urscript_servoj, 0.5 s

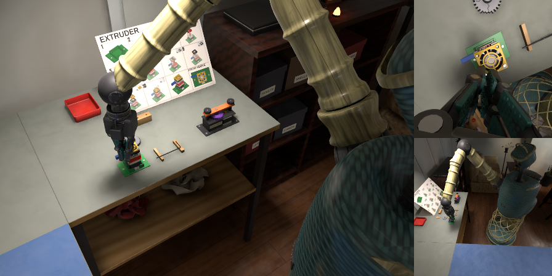R joints 144 20 14 109 -36 -43 -69, 708 -247 101, 0 0 -100, -99 -11 0, 5. Torso joints 557. Base. Camera 293 447 895, 17 -71 -68, -97 -26 2
servoj([2.5125, 0.3522, 0.2380, 1.9038, -0.6354, -0.7546, -1.1992])
rq_move(243)
set_torso([0.557])
set_base([0.000, 0.000, 0.0000])

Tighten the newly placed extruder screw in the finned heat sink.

servoj([2.5219, 0.1343, 0.0476, 1.8643, -0.2254, -0.6683, -0.3981])
rq_move(255)
set_torso([0.558])
set_base([0.000, 0.000, 0.0003])
